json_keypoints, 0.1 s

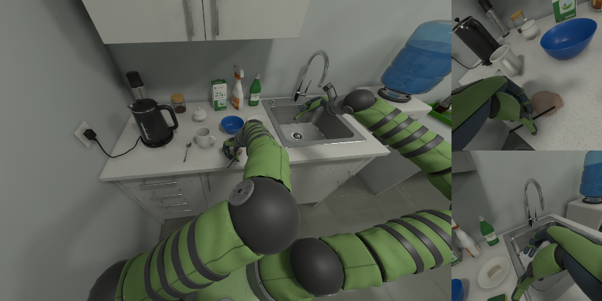R 609 -421 202, 43 48 -77, 74 -67 0, 75, tips 15 -4 144, 23 86 144, 7 85 143. L 522 -106 16, -8 -9 -99, -64 -76 12, 22, tips 15 -22 147, 23 -58 144, 6 -59 143. Camera 49 -12 618, 66 -7 -75, -11 -99 0
{"right": {"points": [557.1, -478.2, 293.9, 573.5, -389.4, 201.8, 643.9, -452.7, 201.9], "thumb": [14.6, -4.3, 144.2], "index": [23.3, 85.7, 143.6], "middle": [6.5, 85.1, 143.4]}, "left": {"points": [530.8, -95.6, 135.3, 508.5, -122.1, 18.5, 534.8, -90.4, 13.7], "thumb": [15.0, -22.3, 147.1], "index": [22.7, -58.3, 143.5], "middle": [5.9, -59.4, 143.5]}}

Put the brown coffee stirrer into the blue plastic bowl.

{"right": {"points": [557.4, -478.5, 293.7, 573.8, -389.6, 201.6, 644.1, -452.9, 201.7], "thumb": [14.8, -4.4, 144.2], "index": [23.2, 85.1, 143.6], "middle": [6.5, 85.3, 143.5]}, "left": {"points": [530.9, -96.4, 132.4, 510.8, -120.0, 15.2, 532.2, -94.3, 11.3], "thumb": [15.0, -25.3, 146.1], "index": [22.7, -54.4, 143.5], "middle": [6.0, -54.4, 143.5]}}
